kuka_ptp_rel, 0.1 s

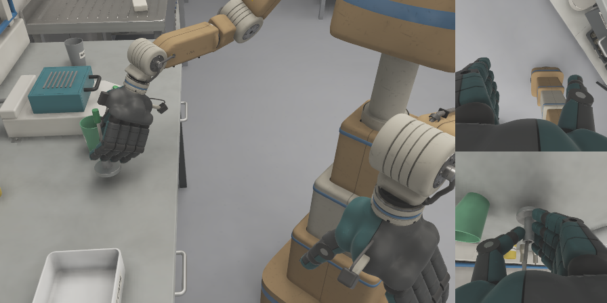R joints 15 31 79 -158 64 105, 614 -476 92, 51 -13 -85, 25 97 0, 13, tips 0 -26 179, 43 12 184, 14 12 184, -14 12 184, -43 12 184. L joints 50 14 60 16 -109 98, 653 241 221, 0 0 -100, 0 -100 0, 156, tips 0 97 180, 43 -93 183, 14 -93 183, -14 -93 183, -43 -93 183. Torso joints 712. Camera 1064 325 783, -59 -51 -63, -66 75 0

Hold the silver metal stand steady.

R: PTP_REL {A1 -0.04, A2 0.22, A3 0.51, A4 0.48, A5 0.42, A6 -0.38}
R: GRIP(0.0)
L: PTP_REL {A1 -0.18, A2 -0.04, A3 0.11, A4 0.67, A5 0.08, A6 -0.03}
L: SET_thumb({thumb_x 0.0, thumb_y -4.5, thumb_z 0.0})
L: SET_index({index_x 0.0, index_y 4.5, index_z 0.0})
L: SET_middle({middle_x 0.0, middle_y 4.5, middle_z 0.0})
L: SET_ring({ring_x 0.0, ring_y 4.5, ring_z 0.0})
L: SET_little({little_x 0.0, little_y 4.5, little_z 0.0})
